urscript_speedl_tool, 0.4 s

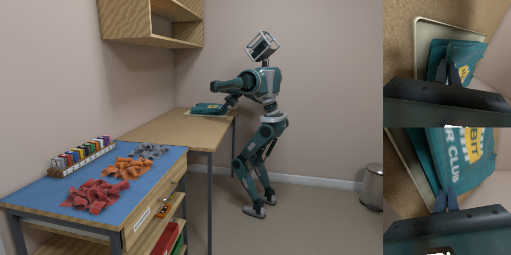R 347 437 2362, -66 72 22, -69 -69 22, 7. L 286 430 2180, -67 71 22, -68 -70 21, 7. Base. Camera 1303, -1 27 96, 100 2 0

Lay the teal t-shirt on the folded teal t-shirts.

speedl(in_tool([0.002, -0.026, 0.000, -0.01, -0.01, 0.02]), a=5) # right
rq_move(247) # right
speedl(in_tool([0.000, -0.024, 0.000, 0.00, 0.00, 0.00]), a=5) # left
rq_move(243) # left
set_base([0.000, 0.000, 0.000])
